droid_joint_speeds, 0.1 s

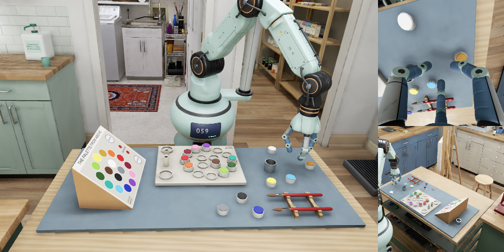R joints -33 32 99 -6 44 -10, 419 284 80, 0 0 -100, 68 74 0, 44, tips 0 -30 147, 26 15 147, -26 15 147. Torso joints 285. Base. Camera 1213 -171 591, -89 7 -45, 6 100 3

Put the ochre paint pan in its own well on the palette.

[-0.23, 0.29, -0.33, -0.07, 0.08, 0.23, 0.69, 0.000, 0.000, 0.000, 0.000, 0.000, 0.000, 0.000, 0.000, 0.000, 0.000, 0.000, 0.000, 0.00]
